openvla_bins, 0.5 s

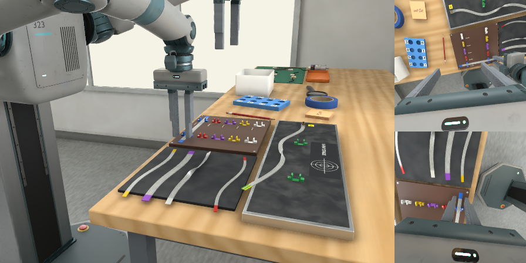R -39 2 888, 2 95 32, -94 -9 32, 25. L 88 -260 982, 2 94 33, -39 31 -87, 128. Camera 1125, -2 -94 -33

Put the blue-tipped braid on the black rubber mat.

128 138 131 128 128 128 51 128 128 128 128 128 128 255
